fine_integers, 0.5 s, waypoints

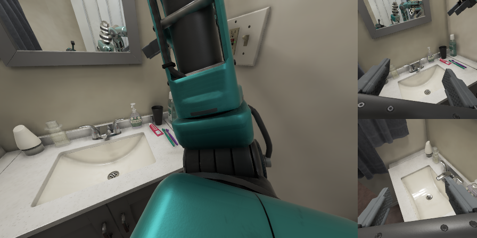R 305 -487 1257, 77 40 -50, 44 -90 -3, 94. L 333 11 1209, 41 -91 -7, -84 -35 -41, 94. Camera 69 -87 1245, 28 -84 -46, -95 -31 0
30519,-48706,125655,-24547,-5508,-14111,9400,33334,1084,120872,14132,-14128,17415,9400

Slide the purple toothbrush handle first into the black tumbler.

31371,-49157,123456,-25399,-4289,-13630,4800,33334,1084,120872,14132,-14128,17415,9400
